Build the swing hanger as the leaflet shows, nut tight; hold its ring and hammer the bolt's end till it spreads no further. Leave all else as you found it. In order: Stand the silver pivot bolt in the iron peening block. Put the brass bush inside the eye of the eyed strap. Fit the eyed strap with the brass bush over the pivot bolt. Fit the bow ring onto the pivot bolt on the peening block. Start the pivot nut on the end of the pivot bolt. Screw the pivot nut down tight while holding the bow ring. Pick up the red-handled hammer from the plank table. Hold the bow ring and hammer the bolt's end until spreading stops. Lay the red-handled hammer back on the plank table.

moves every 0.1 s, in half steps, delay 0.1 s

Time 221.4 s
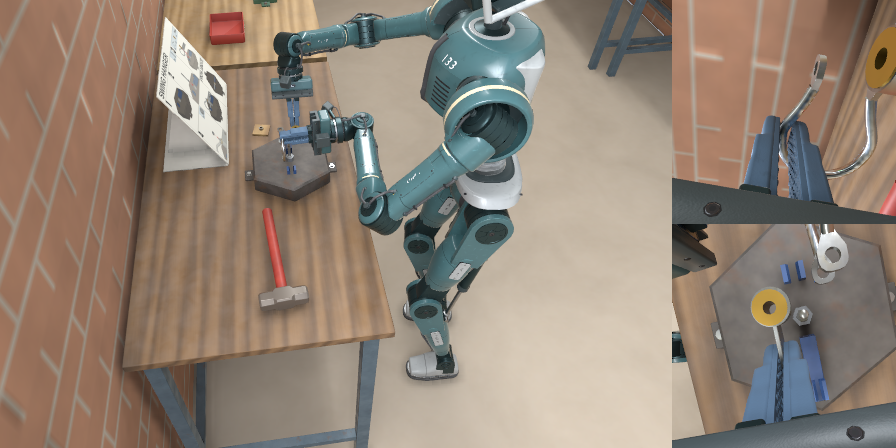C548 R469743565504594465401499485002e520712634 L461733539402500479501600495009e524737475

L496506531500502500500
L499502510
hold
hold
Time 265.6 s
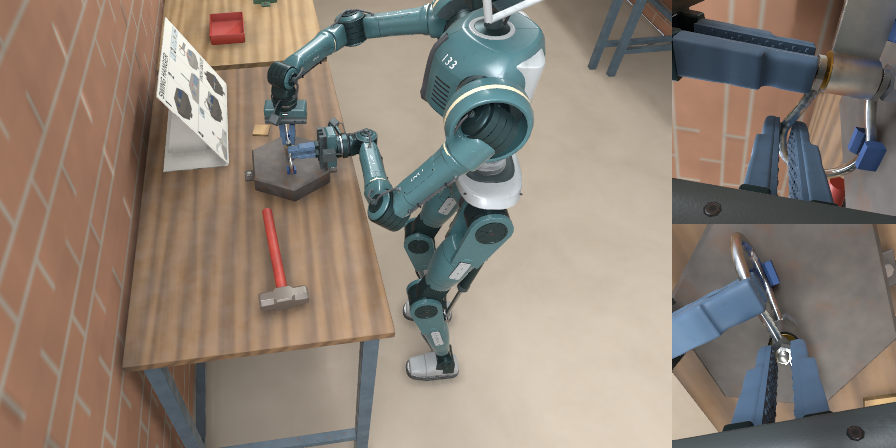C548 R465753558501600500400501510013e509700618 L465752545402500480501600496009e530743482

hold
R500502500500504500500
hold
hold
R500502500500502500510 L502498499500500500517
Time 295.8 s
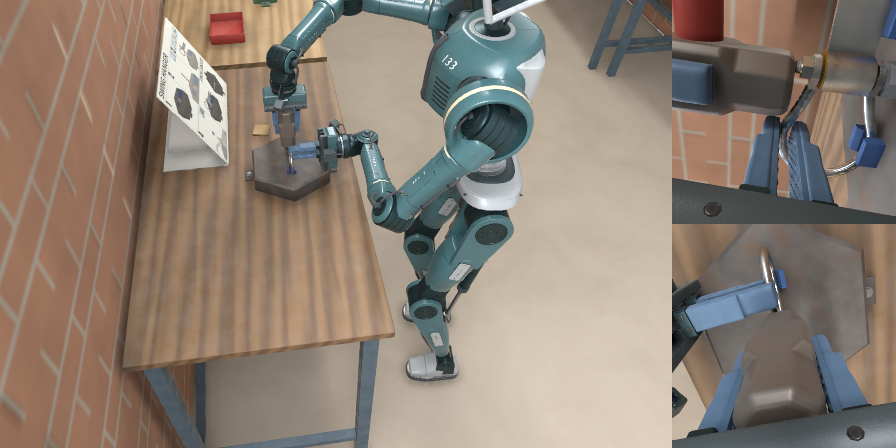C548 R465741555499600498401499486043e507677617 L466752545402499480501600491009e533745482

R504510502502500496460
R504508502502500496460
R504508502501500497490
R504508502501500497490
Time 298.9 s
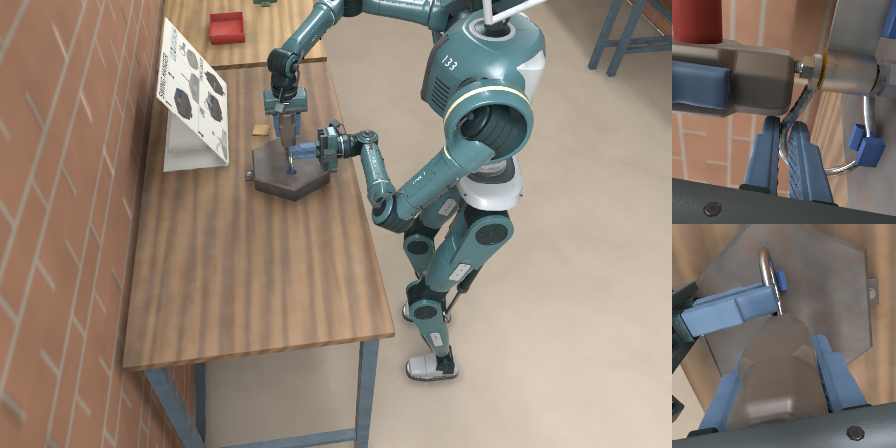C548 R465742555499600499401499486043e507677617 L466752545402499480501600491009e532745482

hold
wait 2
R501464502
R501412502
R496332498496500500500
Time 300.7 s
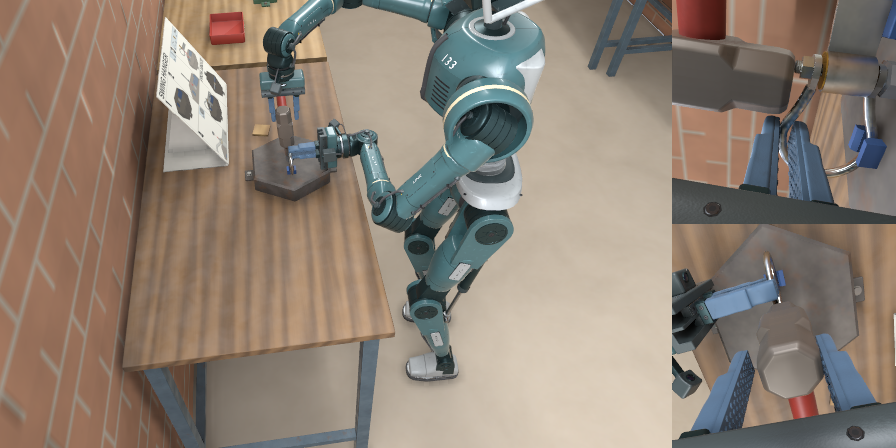C548 R465733555500600497401500486045e508672618 L465752545402499480501600491009e533744482

R504542502503500498460e499520498
R504514502501500497460e500508500 Le496498498
R504514502501500497490
R504514502501500497490
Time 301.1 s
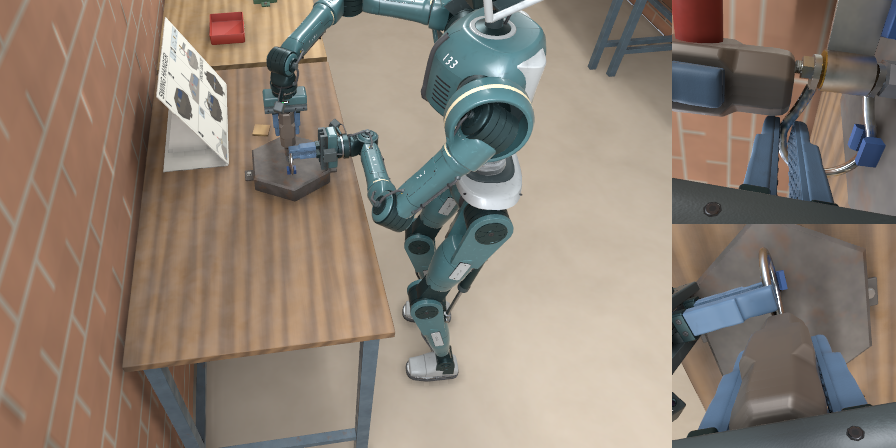C548 R465741554499600499401499486043e507677617 L466752545402499480501600492009e532744483

R504514502501500497490
hold
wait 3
R502494503
R501478506498500497500
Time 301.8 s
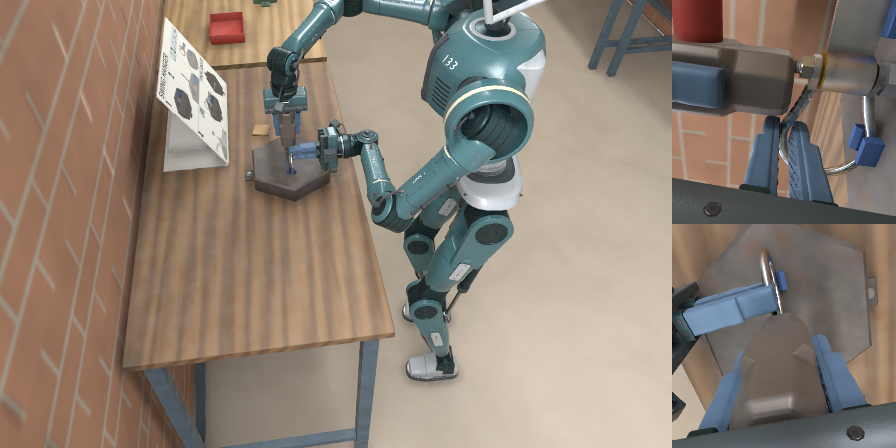C548 R465741554499600499401499486043e507677617 L466752545402499480501600492009e532744482

R498472520
R495472534498500501500
R495472541498500501500
R494480536497500499500
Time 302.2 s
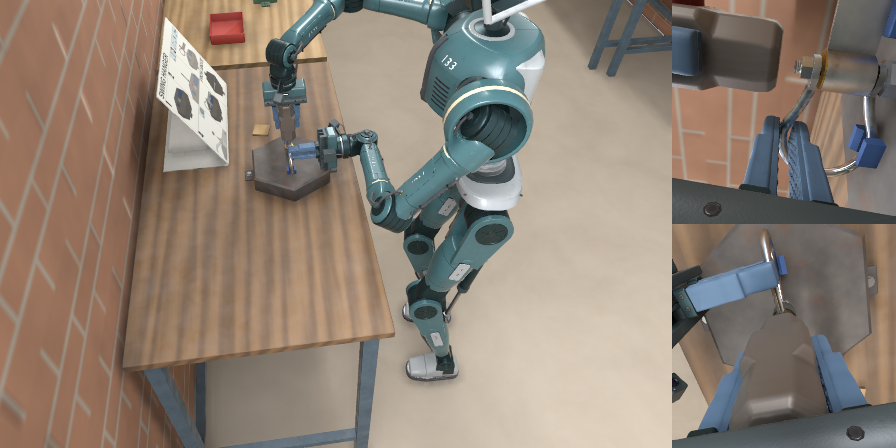C548 R465738560501600497401500486043e508676621 L465752545402499479501600492009e532744482

R497488521
hold
hold
hold
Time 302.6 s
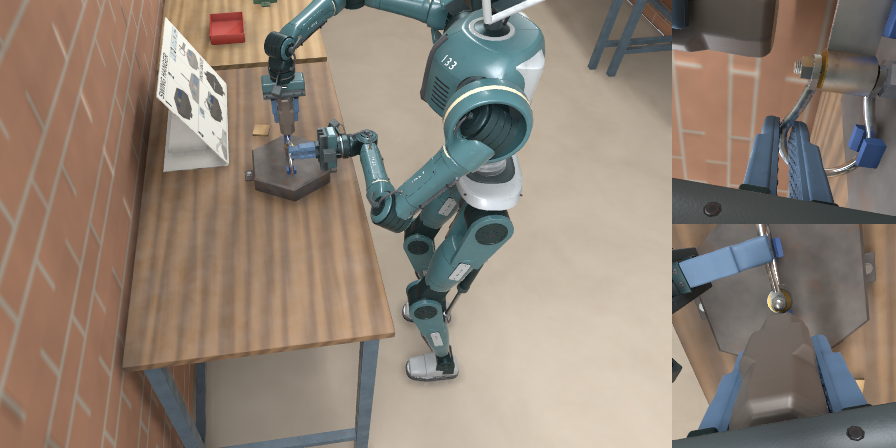C548 R464737564501600495401501486043e510676625 L465752545402499479501600492009e532744482

hold
R506432464
R507368432
R505318443
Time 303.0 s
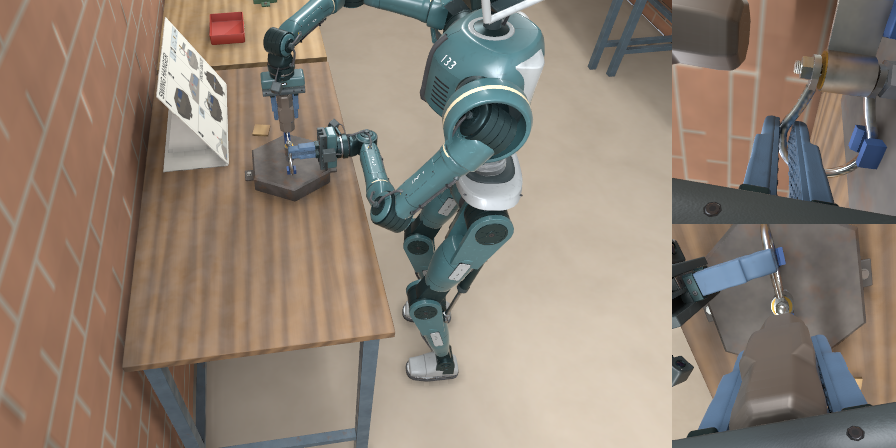C548 R465729559501600495401501486043e509674623 L465752545402499479501600491009e532744482

R501300483503500501500
R498278504
R499292503
R503402498e516456476
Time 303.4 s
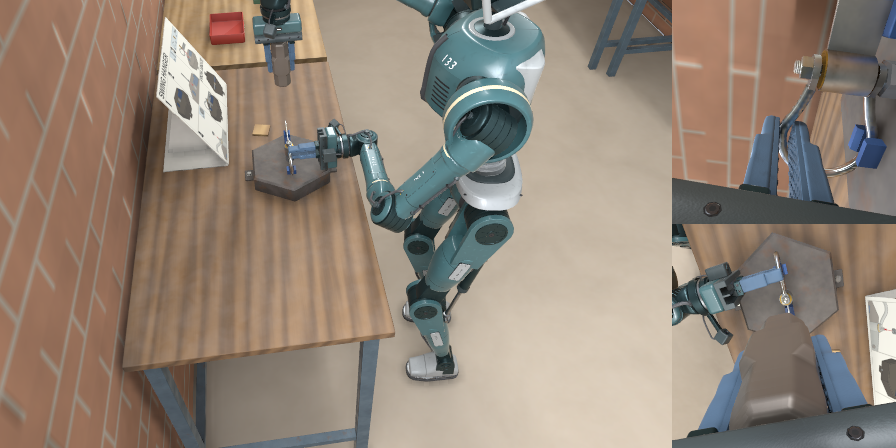C548 R465685555501600496401501486043e511655613 L465752545402499479501600491009e532744482

R502550499e499520522
R496694505e481584552
R498780504500502500510e475622551
R507770500503500498503
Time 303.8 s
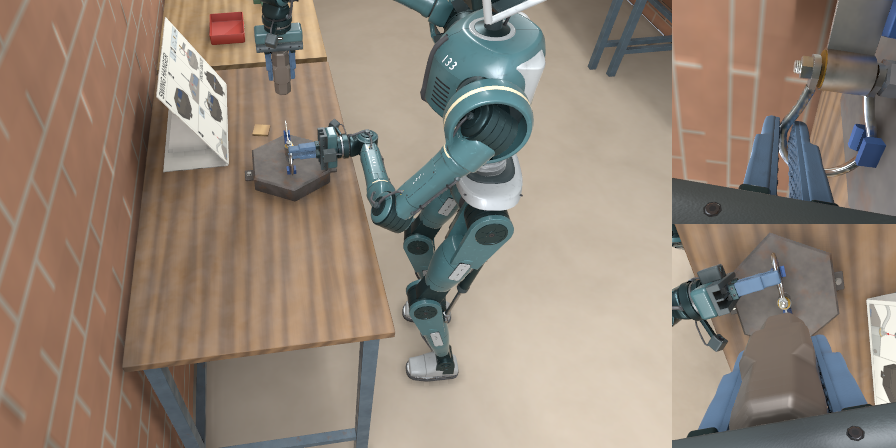C548 R465706554501600496401500486043e510657615 L466752545402499479501600491009e532745482

R508704502507498500494
R509624504
R507558503503500498460
R505522504501500497460
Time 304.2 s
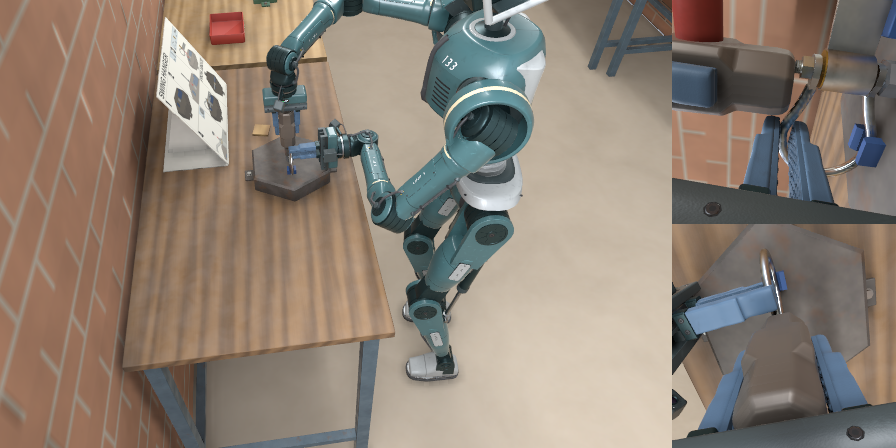C548 R465740554499600498401499486043e507676617 L466752545402499480501600492009e532745482

R505520504501500497490
R505520504501500497490
R505520504502500496490
hold
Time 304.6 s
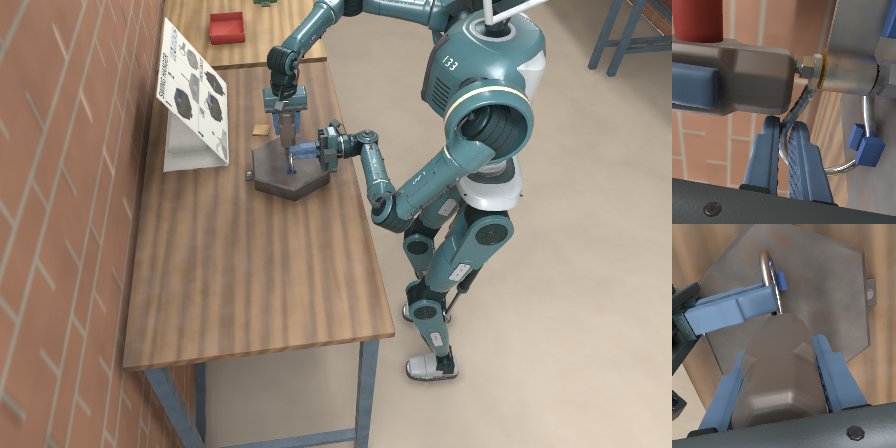C548 R465740554499600499401499486043e507676617 L466752545402499480501600491009e532745482

hold
R505520504501500497500
hold
hold
R503478505
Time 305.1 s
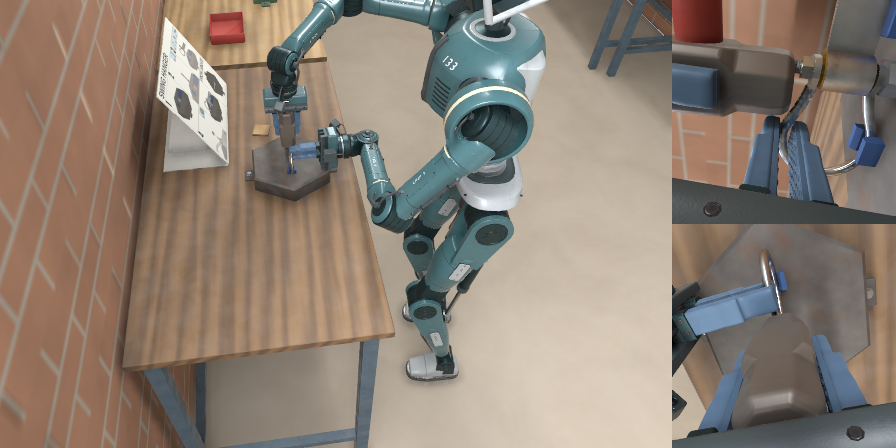C548 R465740554499600499401499486043e507676617 L466752545402499480501600491009e532745482

R502424503
R496334498496502500500
R499262494494500501500
R498240497496500500500
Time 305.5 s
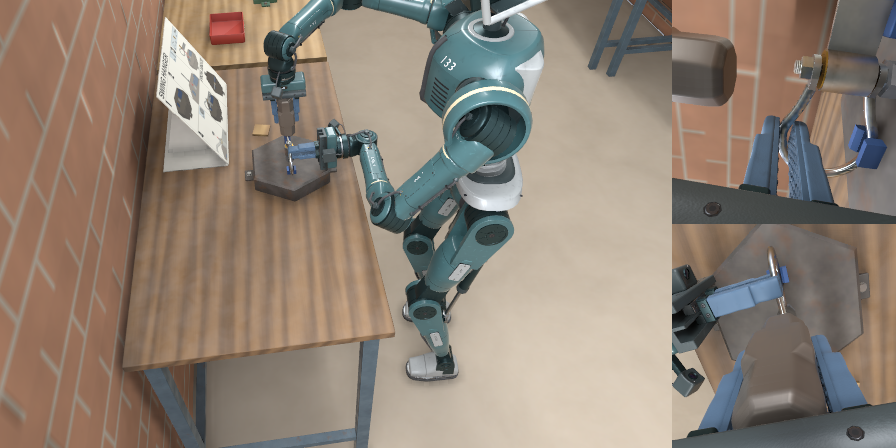C548 R465725554501600498401501486043e508669617 L465752545402499479501600492009e532745482

R499266498e525392449
R500340500e522426456
R502416499e515464474
R500508500e502502503
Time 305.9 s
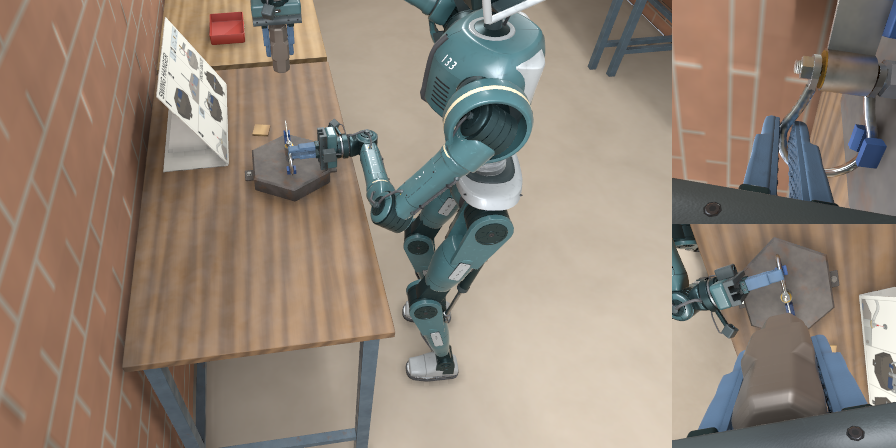C548 R466678554501600495401500486043e512648609 L465752545402499479501600492009e532744482

R500584500e492536533
R499690503e478586551
R501774502502500499510e475618546
R507768503504500500503e478616521
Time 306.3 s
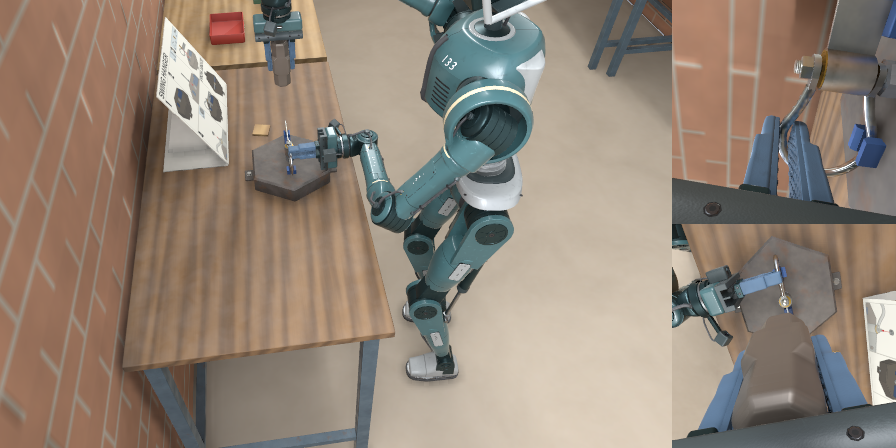C548 R465697554500600495401500486043e510657615 L466752545402499480501600492009e532744482

R507688503507498500497
R507616503506498501495
R505560504504500500460
R502524503502500496460
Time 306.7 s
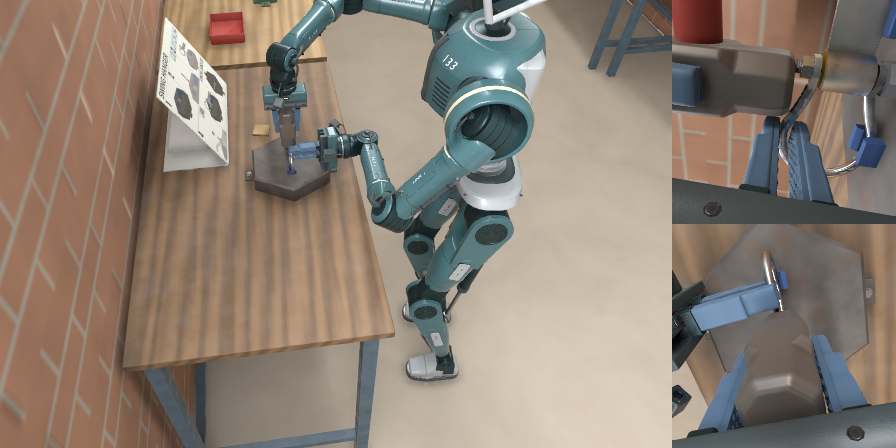C548 R465740554499600498401499485043e507676617 L466752545402499480501600492009e532744482

R502512503501500497490
R502512503501500497490
R502512503501500497490
hold
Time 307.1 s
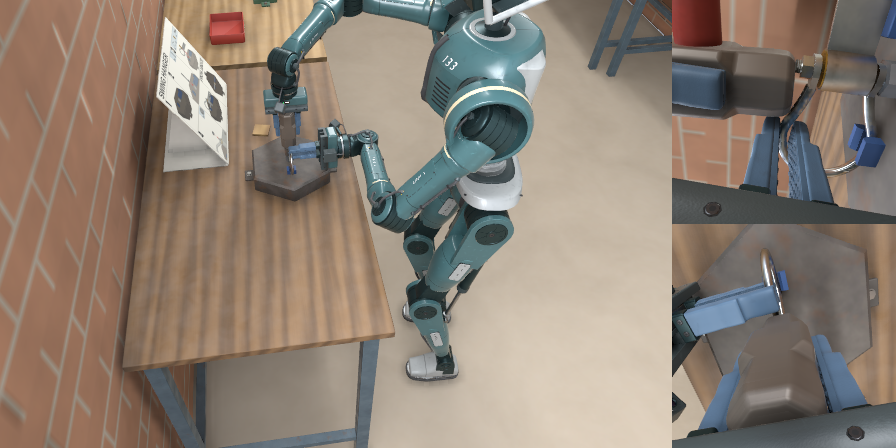C548 R465741554499600499401499486043e507677617 L466752545402499480501600492009e532745482

hold
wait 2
R502470503
R501418502
R494332499493502500500
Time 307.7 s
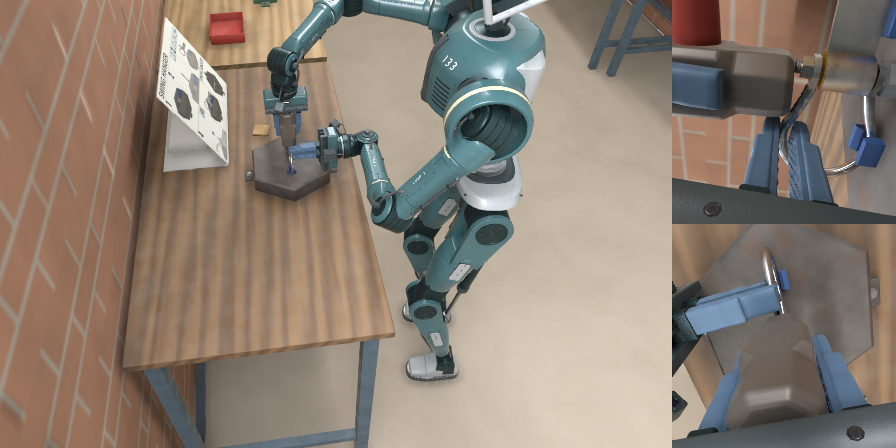C548 R466740555501600499401501485043e507676617 L466752545402499480501600492009e532745482

R496264498487502498500
R497240499491500501500
R499266498
R501332497498500501500
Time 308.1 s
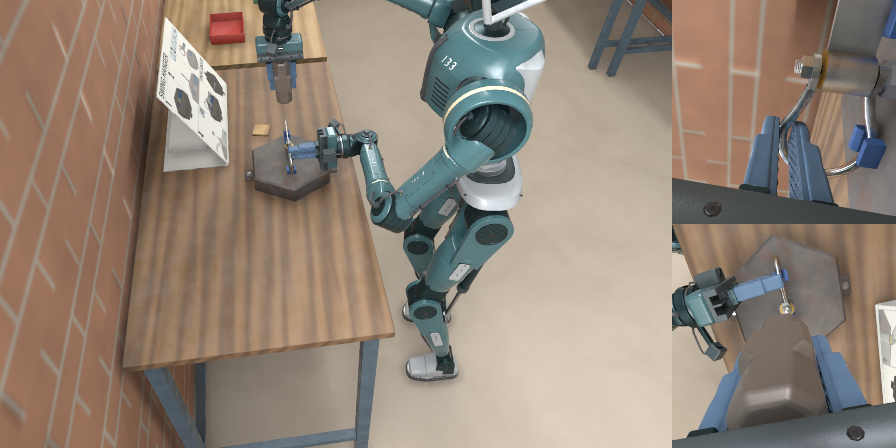C548 R465698555502600493401501486043e510658616 L465752545402499479501600491009e532745482

R503410498
R502502499e502498503
R500582500e492534529
R498694501e480588550
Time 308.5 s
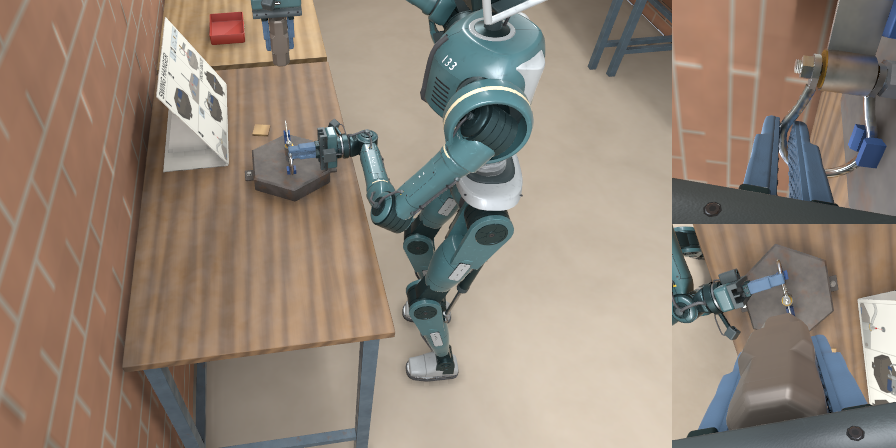C548 R466678554501600492401500486043e512649611 L466752545402499480501600492009e532745482

R501782502503500501510e475626546
R508770502509498499503e479616515
R510694501514498500495e485578483
R508610497
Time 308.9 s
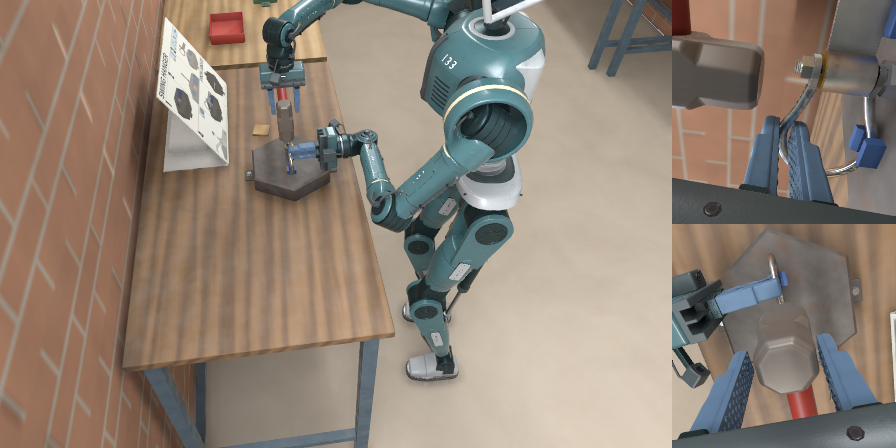C548 R465729555500600494401500486052e508671619 L465752545402499479501600491009e532744482

R503542501504500500500
hold
R504508502501500497460
R504506502501500497490
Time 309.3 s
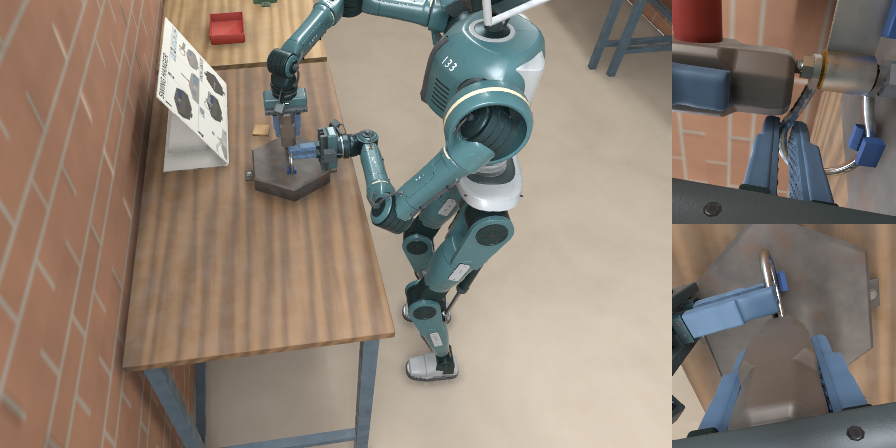C548 R465742554499600499401499486043e507677617 L466752545402499480501600491009e532745482

R504506502501500497490
R504506502501500497490
hold
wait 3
R501464502
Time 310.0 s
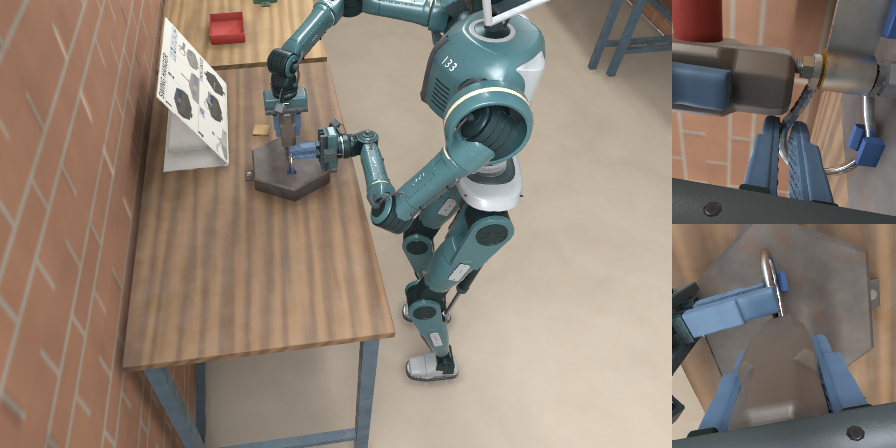C548 R465742554499600499401499486043e507677617 L466752545402499480501600491009e532745482

R501412502
R495330496496502500500
R499270494493502500500
R497248495
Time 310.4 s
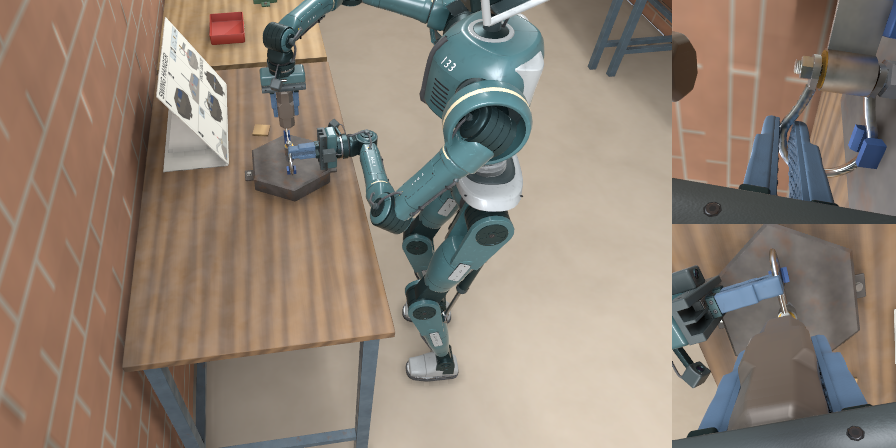C548 R465719554501600497401501486043e508669618 L465752545402499479501600492009e532745482

R499266498
R502332499
R502412499
R500502500e501498506
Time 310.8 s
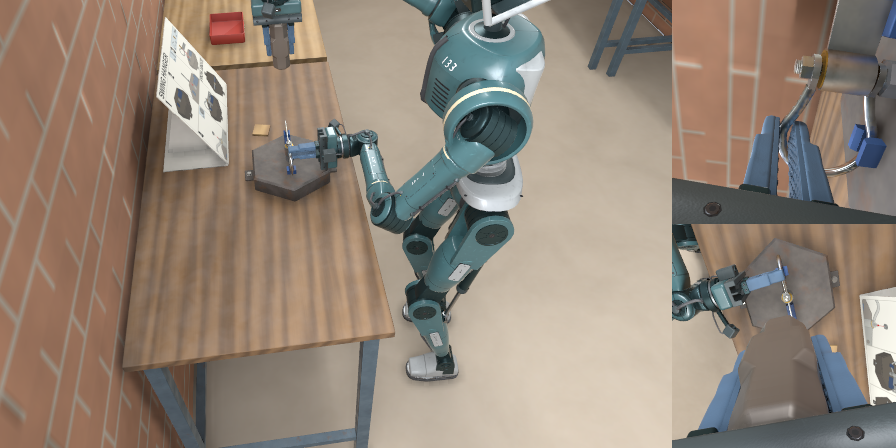C548 R466680554501600495401501486043e512650610 L465752545402499480501600492009e532745482

R500582500e491534534
R501694502500500500500e478586551
R503782501500500500510e475624546
R507768503504498500503
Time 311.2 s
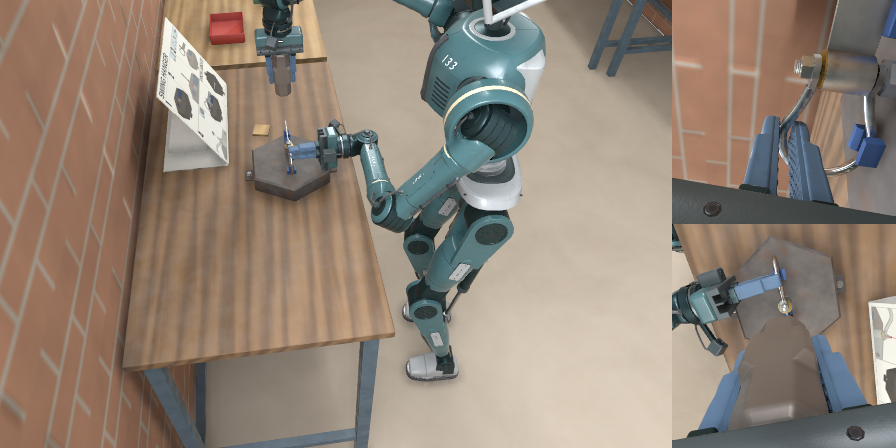C548 R465708554501600495401500486043e510658615 L466752545402499480501600492009e532744482

R505674504510498501497
R507602503507500500490
R504546502504500500500
hold
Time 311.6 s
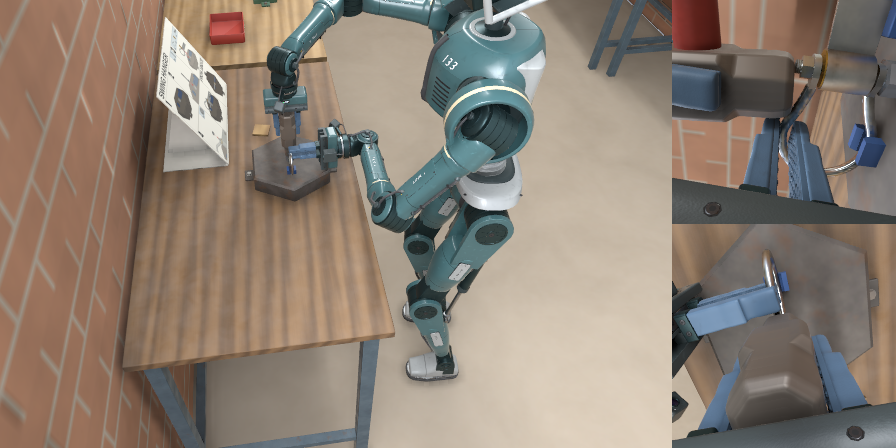C548 R465741554500600498401499486043e507677617 L466752545402499480501600492009e532744482

R502508503501500497460
R501506502501500497490
R503506501502500499490
R503506501502500499490
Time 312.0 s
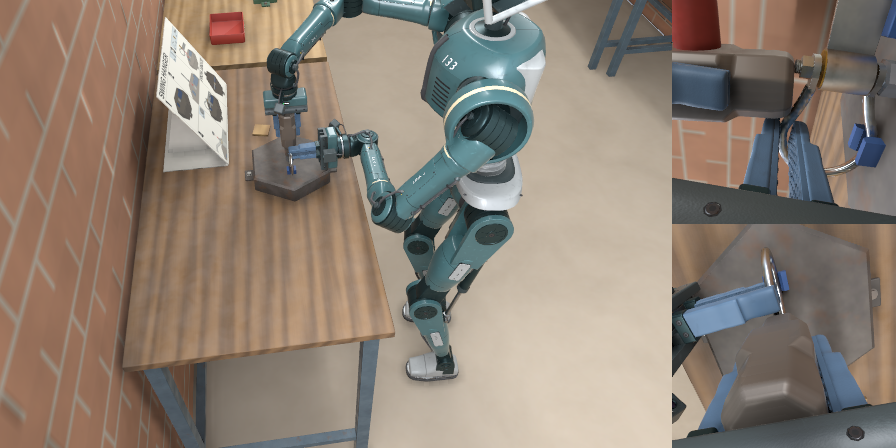C548 R465742554500600499401500486043e507677617 L466752545402499480501600492009e532745482

hold
hold
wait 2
R501464502
R501412502499500498500
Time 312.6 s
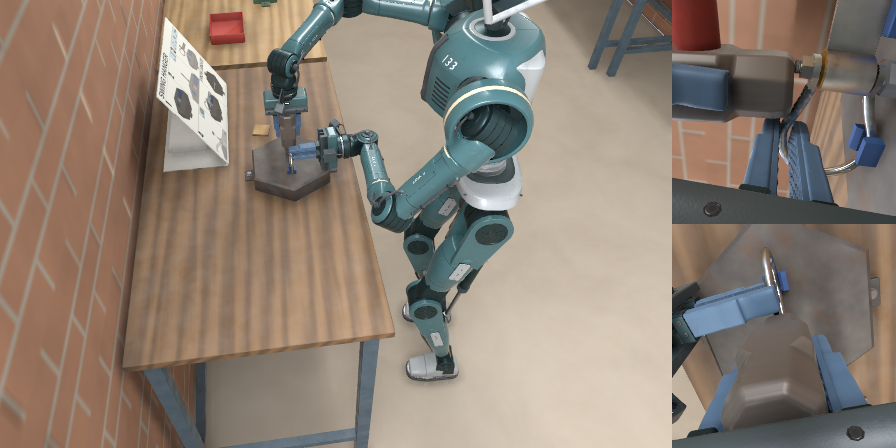C548 R465742554500600499401500486043e507677617 L466752545402499480501600492009e532745482

R494330499488500500500
R496270500480500498500
R495248503486502500500
R500268500
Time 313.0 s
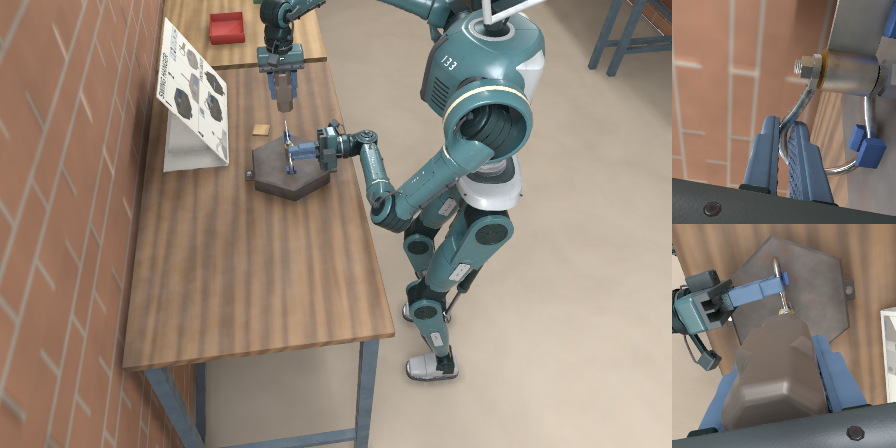C548 R465705555502599490401500486043e509665619 L465752545402499479501600491009e532745482

R502334496e519422455
R502412496e514458473
R500502500e502502503
R498580501e492538529
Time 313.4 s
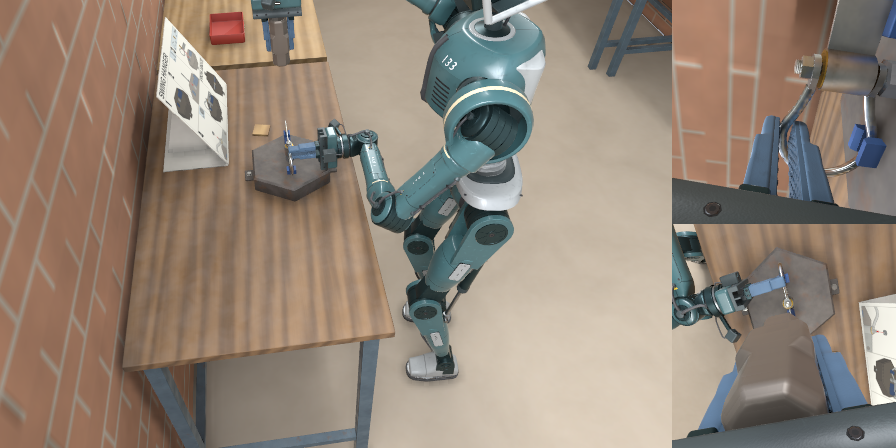C548 R465677554501599489401500486043e513649612 L466752545402499480501600492009e532745482

R499694503e482588551
R503780501502500499510e479624546
R509768499511498498503e479612508
R507674496518498503497
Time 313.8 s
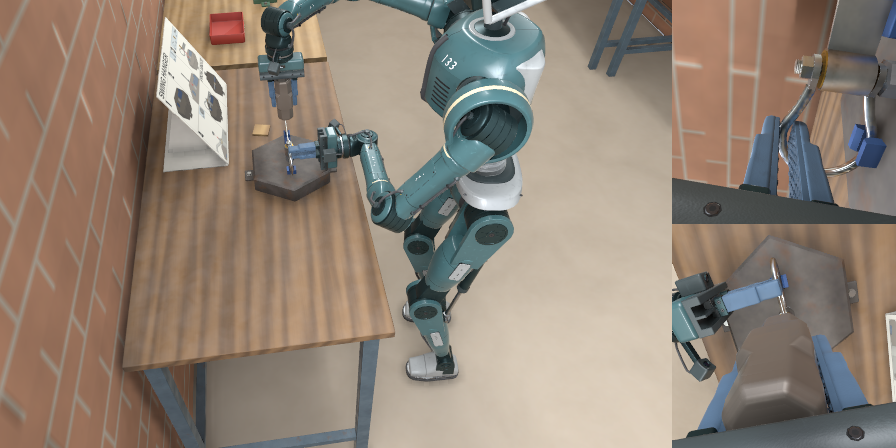C548 R465725555502600491401501486047e509667620 L465752545402499479501600491009e532744482

R505602497515498502495
R504554502507500500460
R500524504502500499460
R500512504502500499490
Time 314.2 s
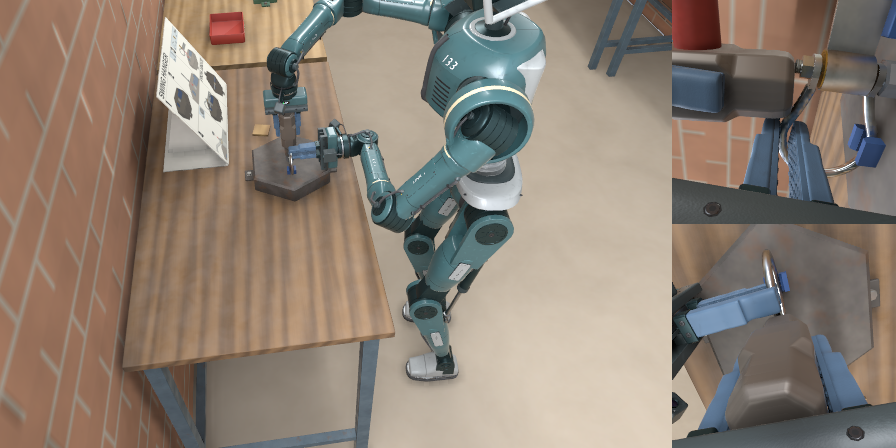C548 R465741554500600499401500486043e507677617 L466752545402499480501600492009e532744482

R502510503502500499490
R502508503502500499490
hold
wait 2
R500466504
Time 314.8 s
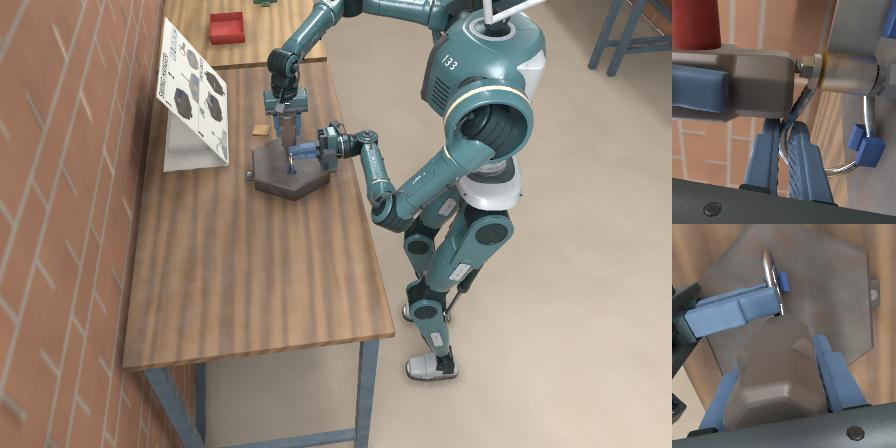C548 R465742554499600499401499485043e507677617 L466752545402499480501600492009e532744482

R499414503499502498500
R494330499488502500500
R496266498480500498500
R496246500486500500500
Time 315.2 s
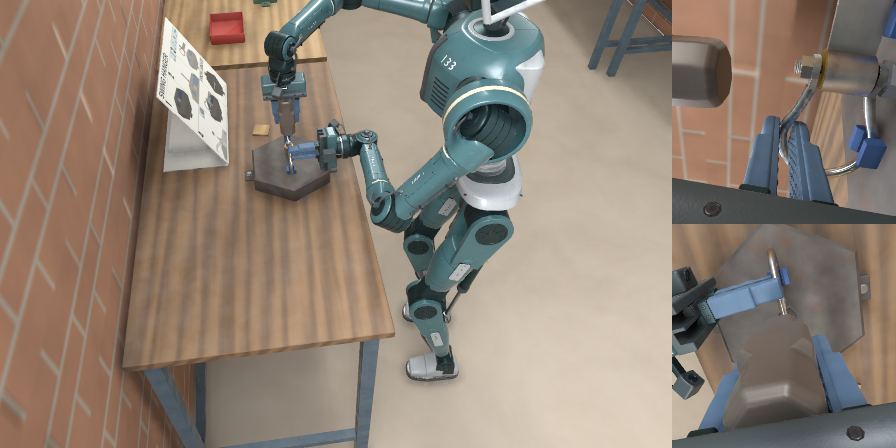C548 R465725554501600496401501486043e508670619 L465752545402499479501600492009e532745482

R500268500
R502334496500500500500
R503410498
R500502500e504498502
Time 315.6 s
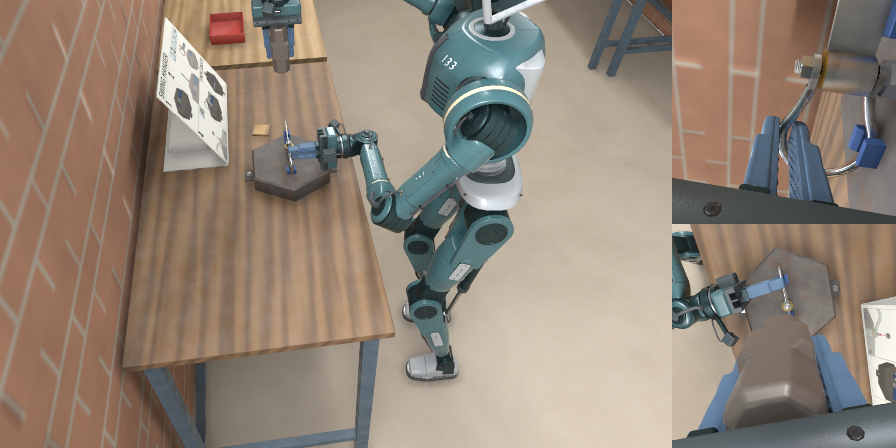C548 R465679554502599489401500486043e512651613 L466752545402499480501600492009e532744482

R498582501e495532529
R499694503e482588551
R503782501502500499510e477628547
R507766500512498500503e480610510
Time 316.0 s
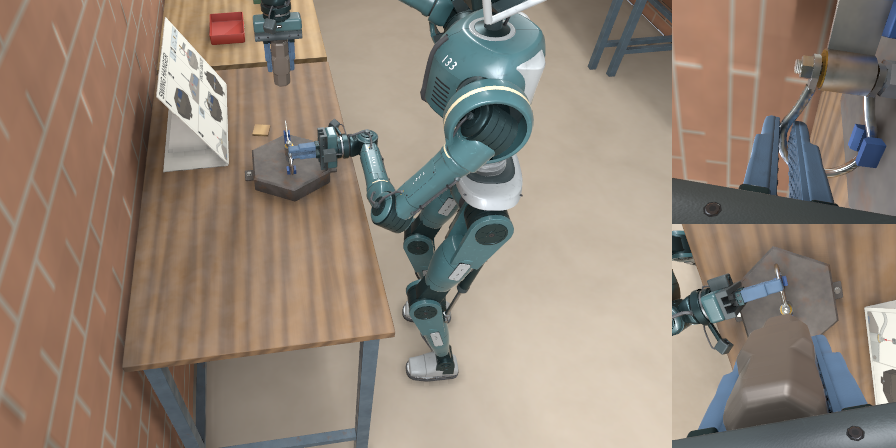C548 R465699554501599489401500486043e510659618 L466752545402499480501600492009e532744482

R507694500520498502493
R504604500515500502500
R503536501
hold
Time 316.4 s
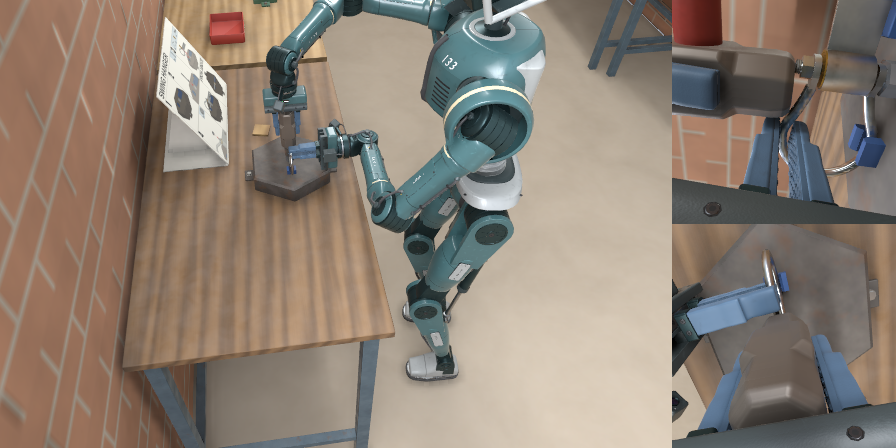C548 R465741554500600498401500486043e507676617 L466752545402499480501600492009e532744482

R502510503502500499460
R502508503502500499490
R502508503501500497490
R502508503501500497490
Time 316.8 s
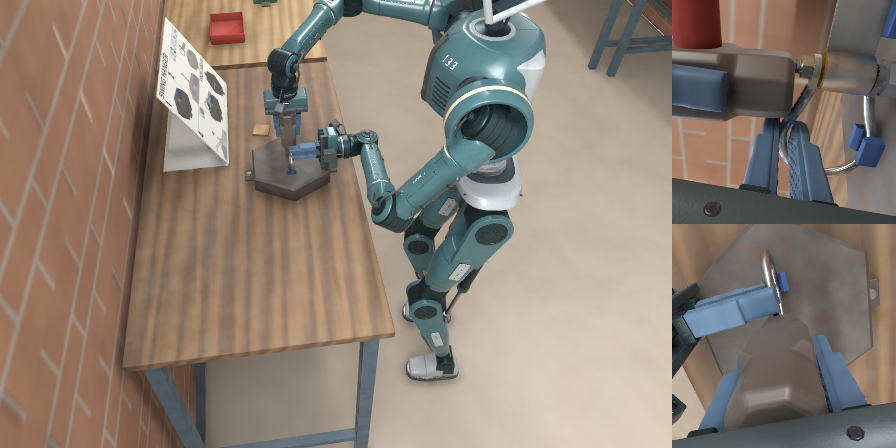C548 R465742554499600499401499486043e507677617 L466752545402499480501600492009e532744482

hold
hold
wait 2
R501466502
R499414503
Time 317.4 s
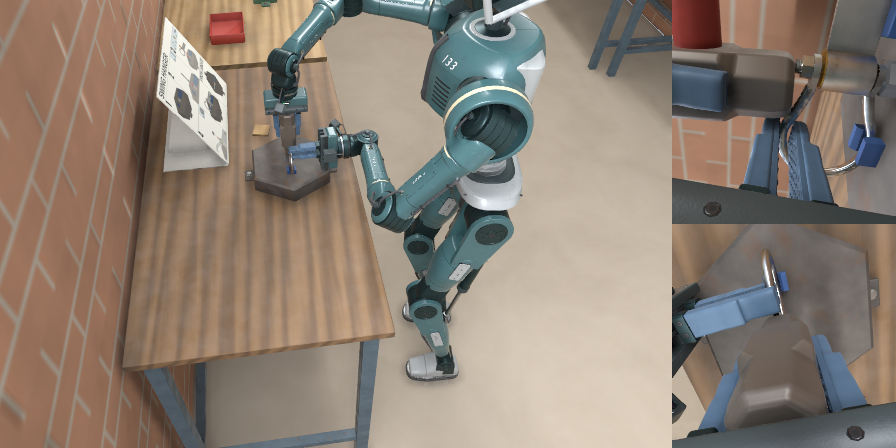C548 R465742554499600499401499486043e507677617 L466752545402499480501600491009e532745482

R494330499490500499500
R497268499483500499500
R496248500488502500500
R497264499
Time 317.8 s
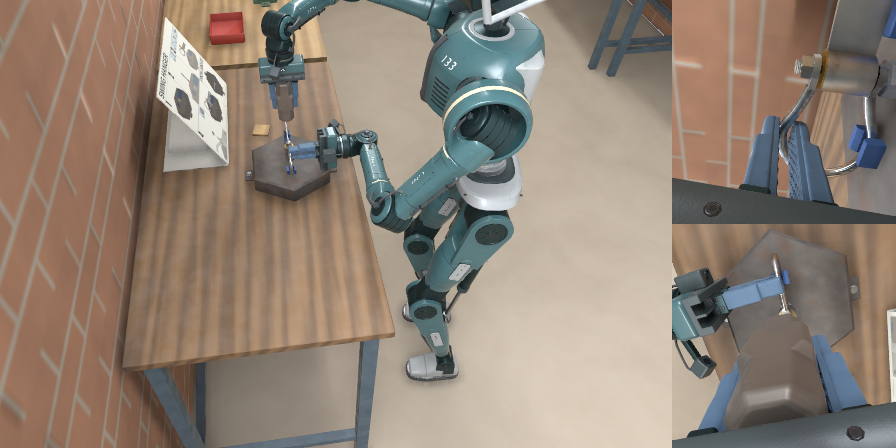C548 R465712555502600493401501486043e509664619 L465752545402499479501600492009e532745482

R502332496
R503410498
R501500502
R501580502e494534532
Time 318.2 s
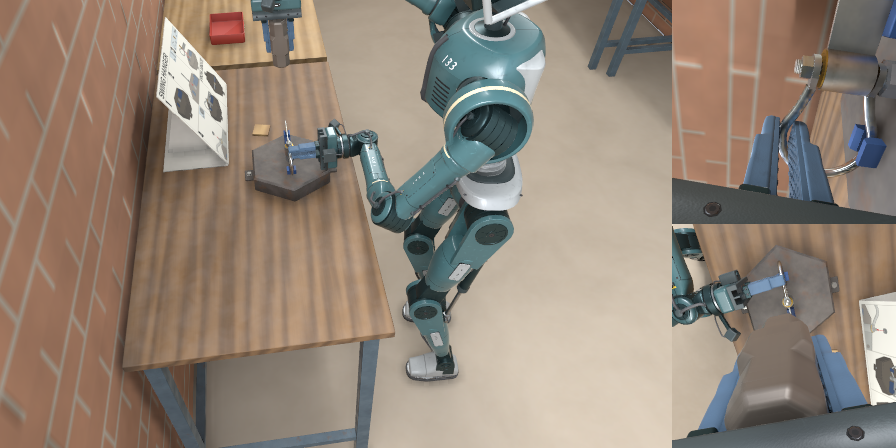C548 R465677554502600491401500486043e513649611 L466752545402499480501600492009e532744482

R500694500e482586551
R502782499502498499510e478622544
R507766500509498499503
R507678500515500502497
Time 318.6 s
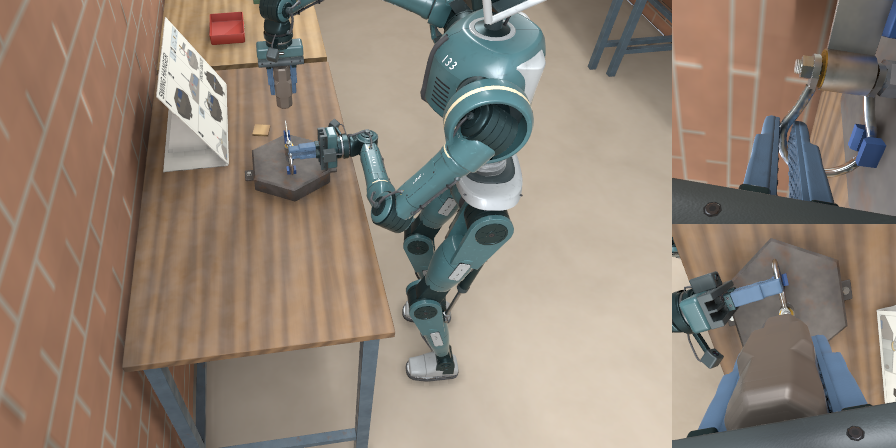C548 R465717554502600491401500486043e509667619 L466752545402499479501600492009e532745482

R504602500513500502495
R503552505506500499460
R503524505503500498460
R502506503503500498490
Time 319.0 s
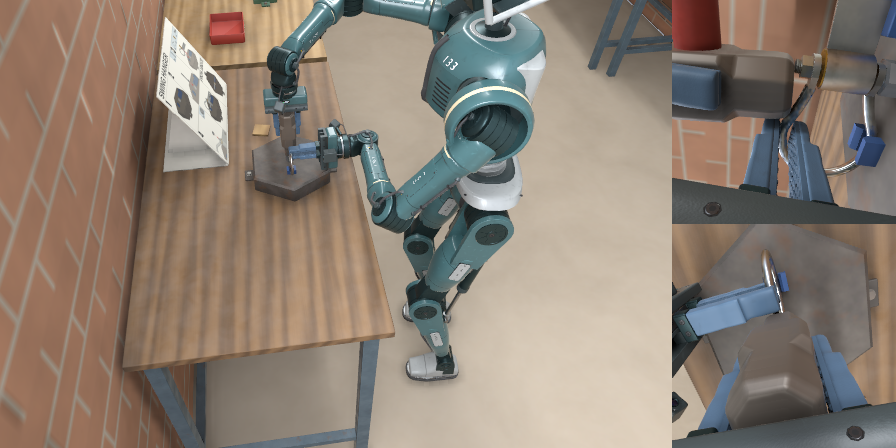C548 R465741554500600498401499486043e507677617 L466752545402499480501600492009e532745482

R502506503503500498490
R502506503502500499490
hold
hold
